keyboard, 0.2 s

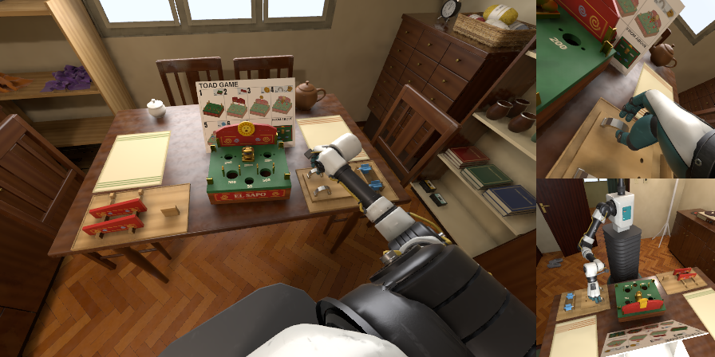R 202 611 568, 0 100 0, -16 0 99, 23, tips 15 28 124, 24 66 125, 6 66 125, -9 40 66, -21 39 59. Base. Head -30 48. Camera 684, 1 77 64, 100 -2 0

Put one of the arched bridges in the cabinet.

> f3 x8 thumb 0 3 0 index 0 -3 0 middle 0 -3 0
